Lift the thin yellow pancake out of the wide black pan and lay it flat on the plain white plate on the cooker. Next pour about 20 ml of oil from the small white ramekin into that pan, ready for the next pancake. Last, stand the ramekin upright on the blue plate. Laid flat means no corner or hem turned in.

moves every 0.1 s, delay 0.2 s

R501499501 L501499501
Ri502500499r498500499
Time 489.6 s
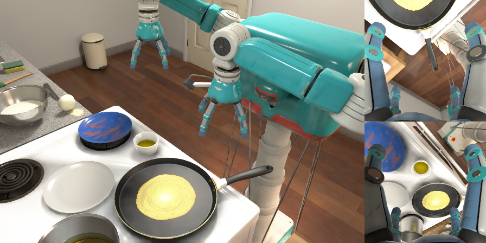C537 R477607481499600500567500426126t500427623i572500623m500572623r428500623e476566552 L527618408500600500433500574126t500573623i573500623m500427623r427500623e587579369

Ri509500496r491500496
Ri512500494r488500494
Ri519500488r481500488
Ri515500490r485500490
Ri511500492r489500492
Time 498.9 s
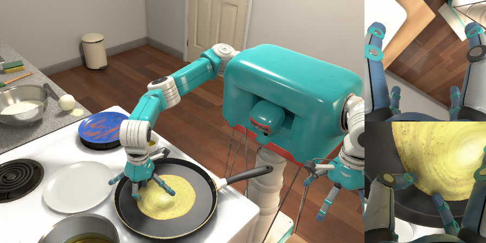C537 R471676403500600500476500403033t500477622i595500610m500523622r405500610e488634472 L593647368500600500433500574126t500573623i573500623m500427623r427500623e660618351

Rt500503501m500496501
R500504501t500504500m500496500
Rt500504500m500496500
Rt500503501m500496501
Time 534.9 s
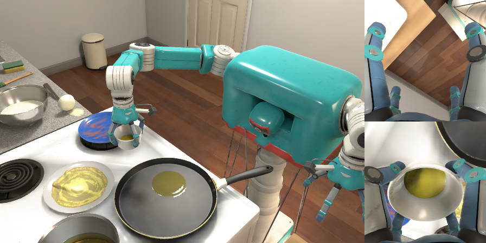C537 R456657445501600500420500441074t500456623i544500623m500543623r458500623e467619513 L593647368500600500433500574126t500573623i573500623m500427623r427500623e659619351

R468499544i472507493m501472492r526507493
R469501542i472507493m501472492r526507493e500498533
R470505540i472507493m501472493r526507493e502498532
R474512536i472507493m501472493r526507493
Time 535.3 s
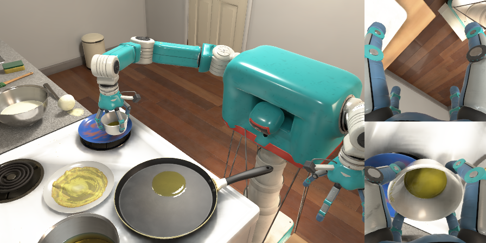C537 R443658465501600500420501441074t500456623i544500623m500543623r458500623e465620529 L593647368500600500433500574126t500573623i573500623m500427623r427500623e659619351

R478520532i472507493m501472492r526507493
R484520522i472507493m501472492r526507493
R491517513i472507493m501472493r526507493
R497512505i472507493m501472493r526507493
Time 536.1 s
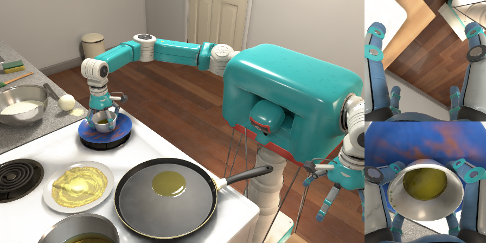C537 R430670482500600501420501441074t500456623i544500623m500543623r458500623e467623543 L593647368500600500433500574126t500573623i573500623m500427623r427500623e660618351

Ri472507493m501472493r526507493
Rt500513498i472507493m501472492r526507493
Ri472507493m501472492r526507493
Ri472507493m501472492r526507493
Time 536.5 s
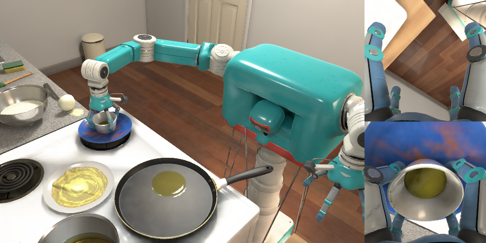C537 R430671482500600501420501441074t500456623i544500623m500543623r458500623e466623543 L593647368500600500433500574126t500573623i573500623m500427623r427500623e660618351

R500499501i472507493m501472492r526507493
R500500501i472507493m501472492r526507493
R501502501499500500500i472507493m501472492r526507493
R501502500i472508493m501472492r526507493
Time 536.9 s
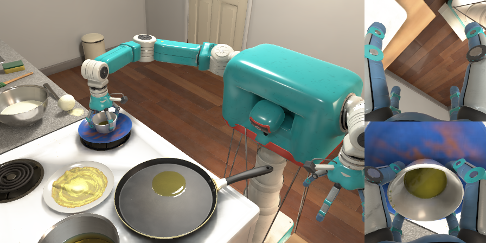C537 R430671482500600501420501441074t500455623i544500623m500543623r458500623e466623543 L593647368500600500433500574126t500573623i573500623m500427623r427500623e660618351

R500502500i472508493m501472492r526507493
R500502500i472508493m501472492r526507493
R501498501i472508493m501473493r526507493
Ri472508493m501473493r526507493
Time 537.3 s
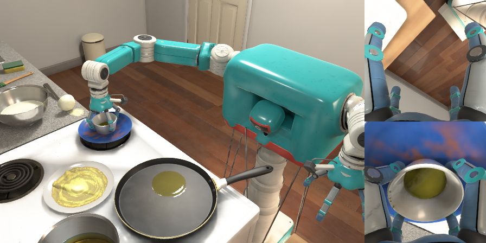C537 R430672482500600500420500441074t500455623i544500623m500543623r458500623e467624544 L593647368500600500433500574126t500573623i573500623m500427623r427500623e660618351

Ri473508493m501474493r526508493
Ri472508493m501473493r526508493
Ri473508493m501473493r526508493
Ri473508493m501473493r526508493
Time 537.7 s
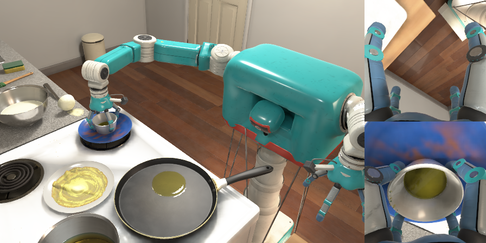C537 R430672482500600500420500441074t500455623i544500623m500543623r458500623e467624544 L593647368500600500433500574126t500573623i573500623m500427623r427500623e660618351

Rt500509499i480505496m501481496r519505496
Rt500503500i494502500m500494500r506502500
Rt500499500i501500500m500501500r499500500
Rt500498500i502500500m500502500r498500500
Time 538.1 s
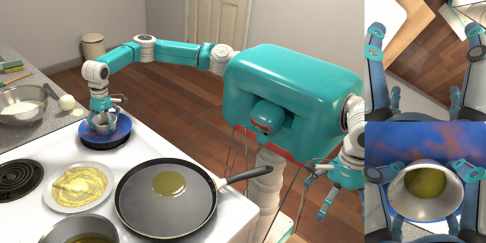C537 R430672482500600500420500441074t500455623i545500623m500543623r457500623e467624544 L593647368500600500433500574126t500573623i573500623m500427623r427500623e660618351

R500499500t500497500i503500500m500503500r497500500
Rt500496500i504500500m500504500r495500500
Rt500487500i512500500m500513500r487500500
Rt500484500i515500500m500516500r484500500
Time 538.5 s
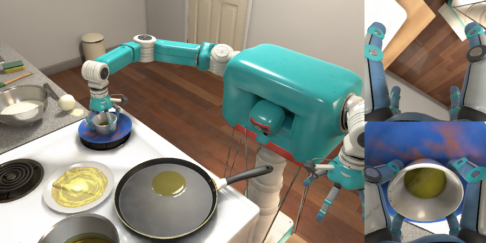C537 R430672482500600500420500441081t500452623i548500623m500546623r454500623e467624544 L593647368500600500433500574126t500573623i573500623m500427623r427500623e660618351

Rt500489500
Ri506500500
hold
hold
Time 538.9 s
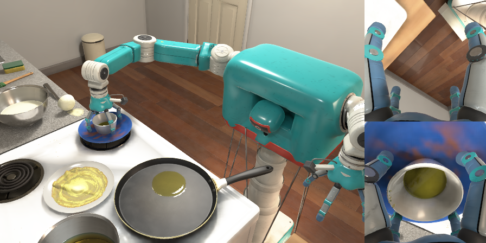C537 R430672482500600500420500441110t500437623i562500623m500561623r439500623e467624544 L593647368500600500433500574126t500573623i573500623m500427623r427500623e660618351

hold
hold
hold
hold
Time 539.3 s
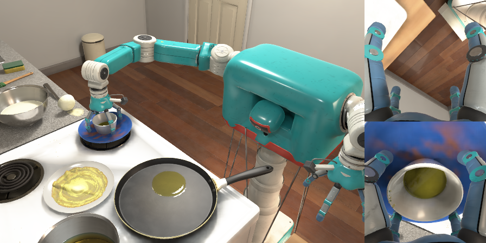C537 R430672482500600500420500441112t500437623i563500623m500562623r438500623e466624544 L593647368500600500433500574126t500573623i573500623m500427623r427500623e660618351

hold
hold
hold
hold
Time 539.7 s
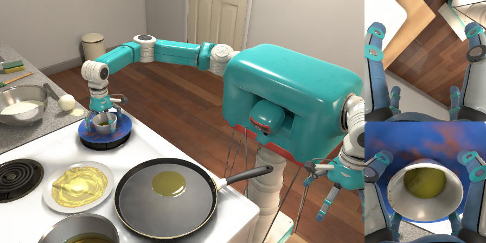C537 R430672482500600500420500441112t500437623i563500623m500562623r438500623e466624544 L593647368500600500433500574126t500573623i573500623m500427623r427500623e660618351

R501497501
R501492501
R501484500
R500472500
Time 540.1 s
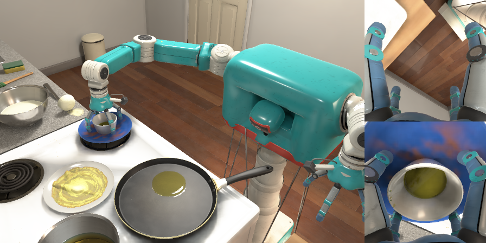C537 R430671482500600500420500441112t500437623i563500623m500562623r438500623e467624544 L593647368500600500433500574126t500573623i573500623m500427623r427500623e660618351

R502463502
R510458505
R518458508
R522464510
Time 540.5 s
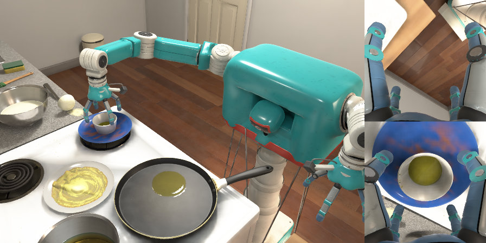C537 R431661482500600499420500441112t500437623i563500623m500562623r438500623e467620543 L593647368500600500433500574126t500573623i573500623m500427623r427500623e660618351

R522472510
R517481508
R511487505
R506493503500500500500
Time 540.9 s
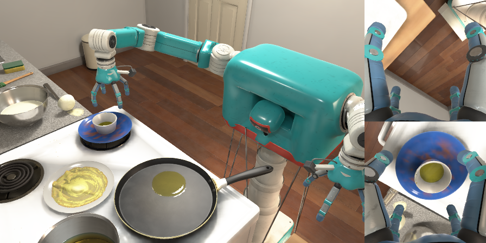C537 R439646485500600499419500441112t500437623i563500623m500562623r438500623e469614548 L593647368500600500433500574126t500573623i573500623m500427623r427500623e660618351

hold
hold
R500499500
hold
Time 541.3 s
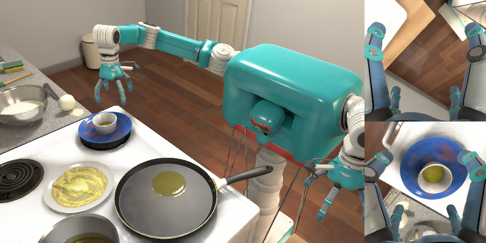C537 R442643486500600499420500441112t500437623i563500623m500562623r438500623e469613549 L593647368500600500433500574126t500573623i573500623m500427623r427500623e660618351

hold
R500499500
hold
hold
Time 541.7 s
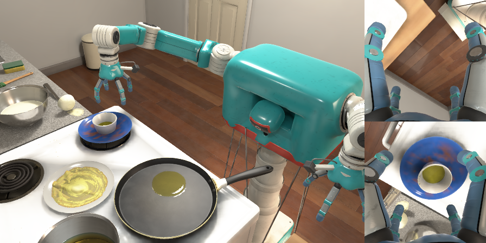C537 R442643486500600499419500441112t500437623i563500623m500562623r438500623e469613549 L593647368500600500433500574126t500573623i573500623m500427623r427500623e660618351

hold
hold
hold
hold
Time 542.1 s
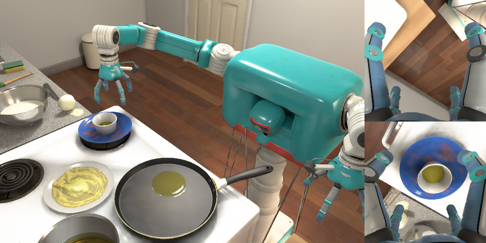C537 R442643486500600499419500441112t500437623i563500623m500562623r438500623e469613549 L593647368500600500433500574126t500573623i573500623m500427623r427500623e660618351

hold
hold
hold
hold
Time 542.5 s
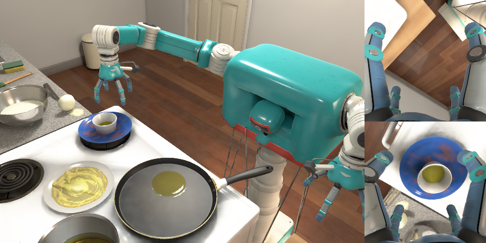C537 R442643486500600499420500441112t500437623i563500623m500562623r438500623e469613549 L593647368500600500433500574126t500573623i573500623m500427623r427500623e660618351

hold
hold
hold
hold
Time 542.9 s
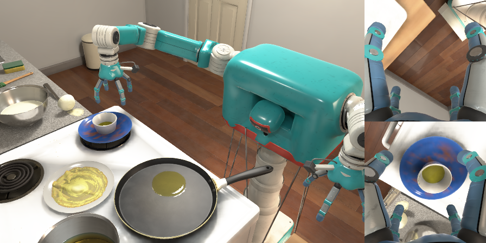C537 R442643486500600499420500441112t500437623i563500623m500562623r438500623e469613549 L593647368500600500433500574126t500573623i573500623m500427623r427500623e660618351

hold
hold
hold
hold
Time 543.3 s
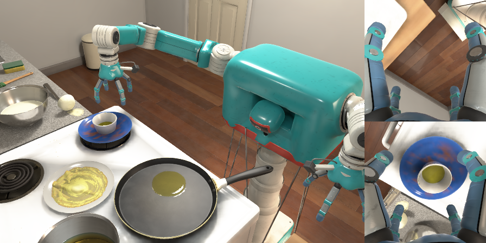C537 R442643486500600499420500441112t500437623i563500623m500562623r438500623e469613549 L593647368500600500433500574126t500573623i573500623m500427623r427500623e660618351

done
